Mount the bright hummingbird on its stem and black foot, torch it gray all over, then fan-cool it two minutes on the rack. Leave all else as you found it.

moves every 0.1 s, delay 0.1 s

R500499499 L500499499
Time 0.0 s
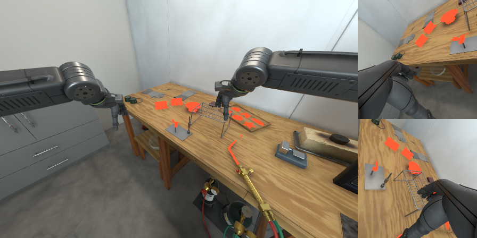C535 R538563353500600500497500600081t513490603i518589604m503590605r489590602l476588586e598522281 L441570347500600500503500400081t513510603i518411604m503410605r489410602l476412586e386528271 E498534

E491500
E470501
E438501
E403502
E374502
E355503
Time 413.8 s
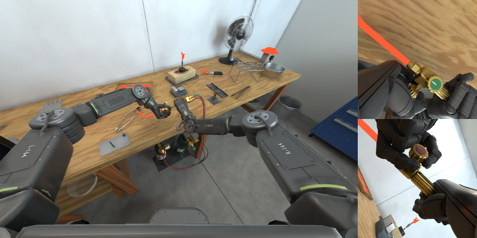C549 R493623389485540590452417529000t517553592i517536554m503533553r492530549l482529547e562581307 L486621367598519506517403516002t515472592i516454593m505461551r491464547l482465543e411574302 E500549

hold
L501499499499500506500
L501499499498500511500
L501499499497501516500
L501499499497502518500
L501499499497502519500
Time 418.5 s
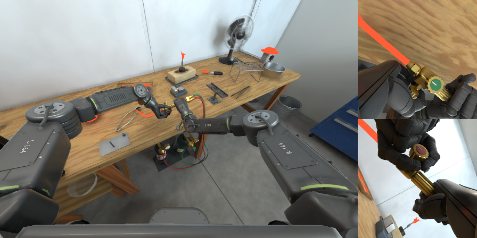C549 R494623389485541590452417529000t517553592i517536554m503533553r492530549l482529547e563581307 L486622367598521506520403517000t516470594i517458593m505462549r491464548l482465544e412568304 E500549

Lm500500505r500500499l500500499
Lt503473476
Lm500499505
L501498499500499499500
L501498499501498496500
L501497499501498492500
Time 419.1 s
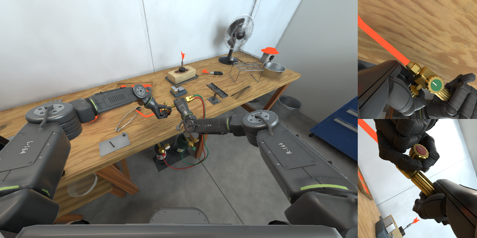C549 R493623389485540590452417529000t517553592i517536554m503533553r492530549l482529547e562581307 L486622367598519507518403516000t516468595i516459593m505462548r491464547l482465543e411570303 E500549

L501497499502497490500
L501497499502497488500
L501498499503497488500t499495496i500498498m500500508r500500502l501500502
L501498499502497487500m500501511r500501504l501501504
L501498499502497487500m500501512r500501505l501501505
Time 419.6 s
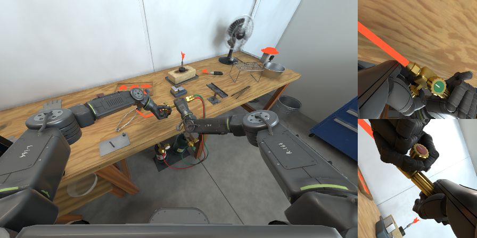C549 R494623389485541590452417529000t517553592i517536554m503533552r492530549l482529547e563581307 L486621367599505509504401514000t516469595i516458594m505463549r491465548l482466544e408575301 E500549

L502498499502497488500t504471475i506524476m500501509r500501503l500501502
L502498499502498491500i507527474m500500505r500500499l500500498
Li506525476m500499504l500500498
Lt499495496i500500498m500500508r500500499
Lm500501510r500500502l500500502
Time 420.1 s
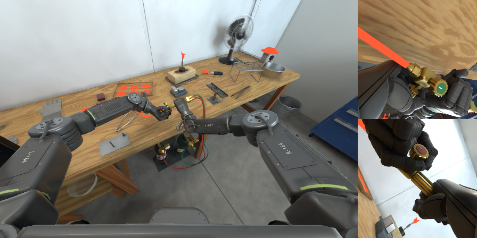C549 R494623389485540590452417529000t517553592i517536554m503533552r492530549l482529547e562581307 L487620367599493511491401512000t516468595i516459594m505463549r491465551l482467546e408579299 E500549

Lm500501511r500500503l500500503
Lm500501511r500500503
Li501503497m500500509
L499498499498499500500t499499496i500499497r500500501l501500501
L496497499497498501500t498507496i499491497r500500501
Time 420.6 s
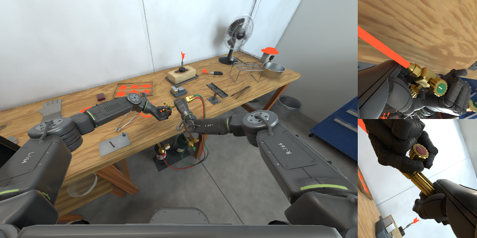C549 R494623389485540590452417529000t517553592i517536554m503533552r492530549l482529547e562581307 L486620367599492512490401511000t515469596i515454595m506463551r492466554l482467549e407580299 E500549

L494497499t499511496i499487497r500500501l500500501
L495498498t499510497i499490496
L495499498499500502500i500494497m500500503r500501501e501494503
L496500497499501505500t500503499i500498499m500500504
L497499498498502509500i500500501m500500504
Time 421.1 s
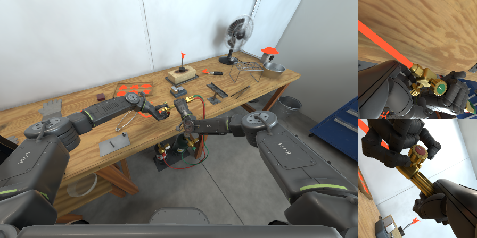C549 R493623389485539591452417528000t517553592i517536554m503533552r492530549l482529547e562581307 L484619367599493513491401514019t514482591i514438591m505463559r492466555l482467550e406579298 E500549

L499499497497503514500m499500505
L500498498497503518500
L501498499497503521500
L501498499497503522500
L501497499496504523500m501500500
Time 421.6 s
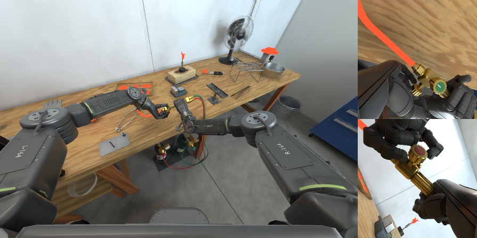C549 R493623389486539591452417528000t517553592i517536554m503533552r492530549l482529547e562582307 L483620367599512510511402518019t514482591i514439592m505463564r492467556l482467550e408572301 E500549

L501497499496503523500m501500499
L501497499496504523500
L501497499497503523500m500500499
L501497499497503523500m500500499
L501497499497503522500
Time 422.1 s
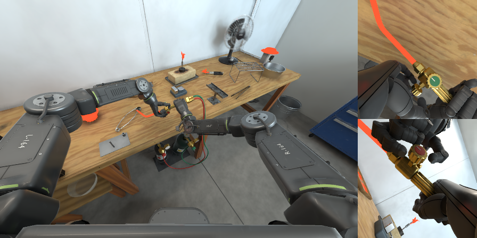C549 R493623389486539591452417528000t517553592i517536554m503533552r492530549l482529547e562582307 L483621367590544503542412521019t514482591i514439592m505463563r492467556l482467550e416561307 E500549

L501497499497503521500
L501498499497503518500e529487510
L501498499498502514500
hold
hold
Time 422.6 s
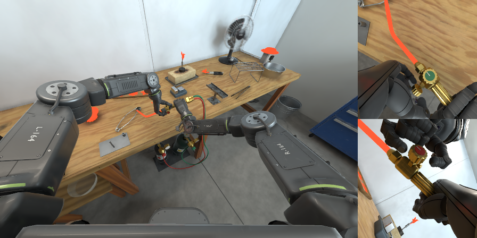C549 R493623389486539591452417528000t517553592i517536554m503533552r492530549l482529547e561582307 L483621367579562499560424523019t514482591i514439592m505463563r492467556l482467550e424556310 E500549

L500499498500500502500
hold
hold
hold
L501502498
L502504497
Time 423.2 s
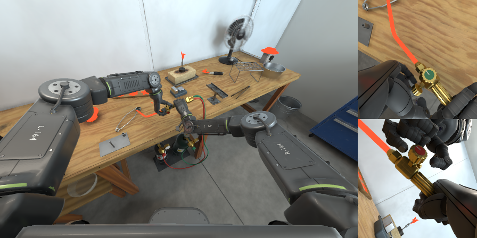C549 R493624389486539591452417528000t517553592i517536554m503533552r492530549l482529547e561582307 L483621367577564498563425523019t514482591i514439592m505463563r492467556l482467550e426555310 E500549

L502505497
L501503498
hold
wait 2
Lt501495500i501505500
hold
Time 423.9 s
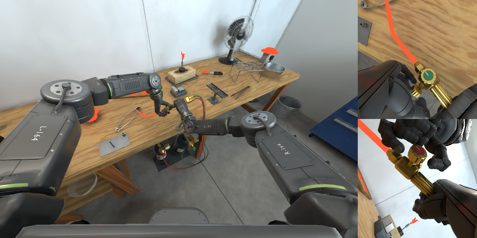C549 R493624389486539591452417528000t517553592i517536554m503533553r492530549l482529547e561582307 L483622367577564498563425523019t514482591i514439592m505463562r492467556l482467550e426556310 E500549

Li500505500
Lt500498500i500505500
Li501505500
Lt500498500i500500499
Lt500497499i500499499
Li501505498
Lt501490495i503514494m500500498r500499498l501500499
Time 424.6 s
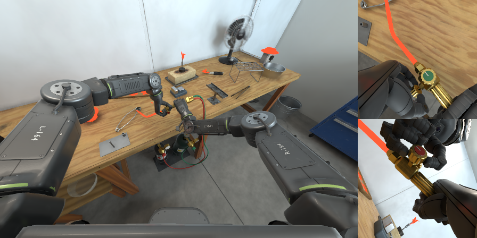C549 R493624389486539591452417528000t517553592i517536554m503533553r492530549l482529547e562582307 L483622367577564498562425523010t515476591i515445592m505463562r492467556l482467550e426556310 E500549

Lt502482491i504520489m500500497r500500497l501500498
Lt502480489i503520487
Lt502479489i503520487m500500497r500500498l500500498
Lr500500498l500500498
Lm500500497r500500498
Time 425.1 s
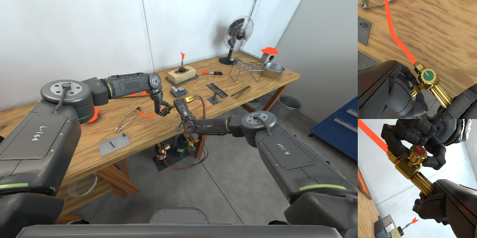C549 R493623389486539591452417528000t517553592i517536554m503533552r492530549l482529547e562582307 L483622367577564498562425523006t514474590i516448591m506463559r492466553l482467548e426556310 E500549

Lr500500498l501499498
hold
Li504521486m500500498r500500498l500500498
Lm499503503
Ll500500499
Lm499503504
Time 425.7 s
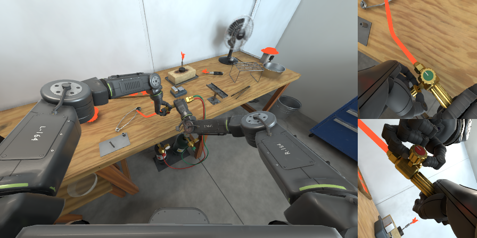C549 R493624389486539591452417528000t517553592i517536554m503533552r492530549l482529547e562582307 L483622367577564498562425523005t514474590i515447592m505465557r492467549l482466544e426556310 E500549

Lm500503504
hold
Lm500503504
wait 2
Lm500501505
Lm501501506
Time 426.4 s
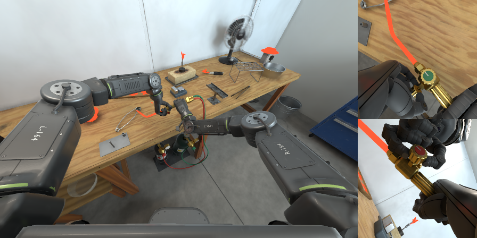C549 R493624389486539591452417528000t517553592i517536554m503533552r492530549l482529547e562582307 L483622367577564498562425523003t514474590i515448592m505470562r492467549l482466544e426556310 E500549

Lm501500506
Lm501499507
Lm500499508
Lm499498508
hold
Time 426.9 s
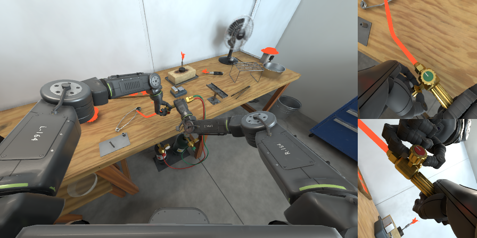C549 R493624389486539591452417528000t517553592i517536554m503533553r492530549l482529547e562582307 L483622367577564498562425523002t514474591i515447593m506472565r492467549l482466544e426556310 E500549

L501500498
L502501498
L504502498
L505502498
Rt503511491m502501502r500501501 L505502499
Rm503503503r500502501
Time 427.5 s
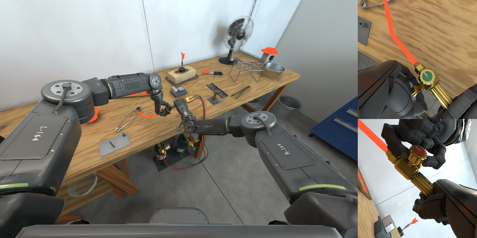C549 R494624389486538591452417527000t517553592i517536554m503533553r492530549l482530547e562582307 L484623367577564498562425523002t514474591i515447593m505472566r492467549l482466544e426556310 E500549

Rm503504503r500504501
Rt502511491m502504501r500505500
Rm501502498
Rm499500495r500504498
hold
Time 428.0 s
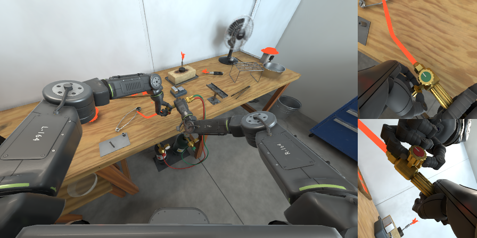C549 R494624389485538591452417527000t518554592i517536554m506536556r492531551l482530547e562582307 L484623367577564498562425523002t514474591i515447593m505472566r492467549l482466544e426557310 E500549

L502500498500500498500
Rm498498498r499500498 L502500498501499493500
Rm497497498r499501497 L502500498502499489500
Rm497497498r498501496 L502500499502498486500
Rr499503496 L502500499502498485500
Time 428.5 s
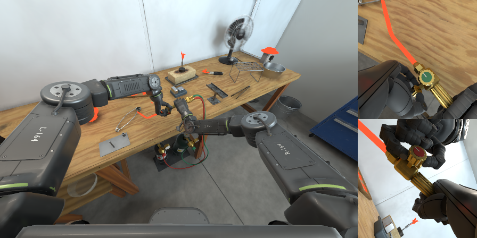C549 R494624389485538591452417527000t518554592i517536554m504533554r492530550l482530547e562582307 L484623367580560499559422523002t514474591i515447593m505473566r492467549l482466544e424558310 E500549

Rm501501498r499503497 L502500499502497484500
Rm503504499r500504498 L502500499503497484500
L502500498503497484500
Rm501502501r501502500 L502499499503497483500
Rm500502501r501502500 L503499499503498483500e488515493
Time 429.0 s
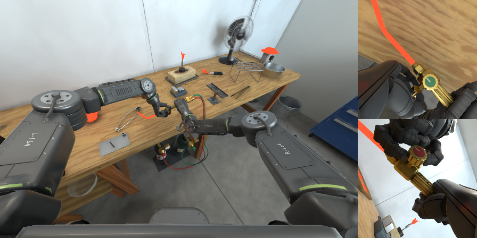C549 R494624389485538591451417527000t518554592i517536554m505533554r491531549l482530547e562581307 L484623367590544503542412522002t514474591i515447592m505473566r492467549l482466544e417562307 E500549

Rr501503500 L503499499503498486500
Rm499502499r500504499
Rm499502497 L503499499501499495500
Rr499504498
hold
